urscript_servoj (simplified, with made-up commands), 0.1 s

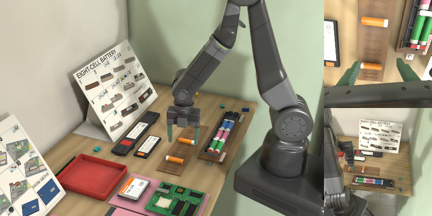R joints -31 31 116 -1 33 94, 380 117 80, 0 -1 -100, -88 -47 0, 80. Torso joints 456. Base. Camera -291 1043 842, 56 -67 -49, -77 -64 -1
servoj([-0.5488, 0.5365, 2.0232, -0.0168, 0.5843, 1.6395])
rq_move(69)
set_torso([0.456])
set_base([0.000, 0.000, 0.0000])

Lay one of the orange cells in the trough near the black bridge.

servoj([-0.6213, 0.5785, 1.9813, -0.0014, 0.5776, 1.8737])
